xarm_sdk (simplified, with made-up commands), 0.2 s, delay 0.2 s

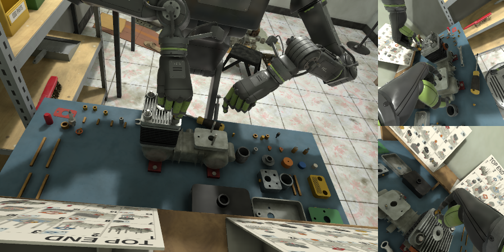R 466 -111 228, -1 0 -100, 98 22 -1, 1, tips 15 35 124, 16 58 126, 7 45 63, -10 42 56, -22 42 51. L 370 73 182, 0 0 -100, -31 95 0, 39, tips 15 -10 124, 15 -84 125, 7 -43 74, -10 -40 66, -21 -39 60. Base. Camera 891 -154 662, -66 13 -74, -1 98 18
right.set_servo_cartesian([466.1, -111.5, 227.6, -179.7, -0.2, 102.8])
right.set_gripper_position(11)
right.move_thumb(15.2, 35.2, 123.9)
right.move_index(15.7, 57.6, 125.8)
right.move_middle(6.8, 45.2, 63.0)
right.move_ring(-10.5, 42.0, 56.2)
right.move_little(-22.0, 41.9, 50.6)
left.set_servo_cartesian([370.5, 73.1, 181.9, 179.9, -0.2, -161.8])
left.set_gripper_position(347)
left.move_thumb(14.8, -9.6, 124.1)
left.move_index(15.1, -84.3, 125.2)
left.move_middle(6.6, -43.4, 74.4)
left.move_ring(-9.8, -40.2, 66.0)
left.move_little(-21.3, -39.3, 59.7)
base.move(0.0, 0.0, 0.0)

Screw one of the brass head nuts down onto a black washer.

right.set_servo_cartesian([464.9, -110.6, 227.7, -179.9, 0.4, 77.9])
right.set_gripper_position(0)
right.move_thumb(17.3, 50.1, 118.8)
right.move_index(18.6, 39.6, 118.9)
right.move_middle(6.7, 45.3, 62.9)
right.move_ring(-10.7, 42.2, 56.1)
right.move_little(-21.6, 41.9, 50.4)
left.set_servo_cartesian([370.7, 73.7, 181.7, 179.9, -0.3, -161.8])
left.move_thumb(14.8, -8.8, 124.8)
left.move_index(15.2, -84.5, 125.2)
left.move_middle(6.6, -43.3, 73.6)
left.move_ring(-9.9, -40.1, 65.2)
left.move_little(-21.1, -39.3, 59.8)
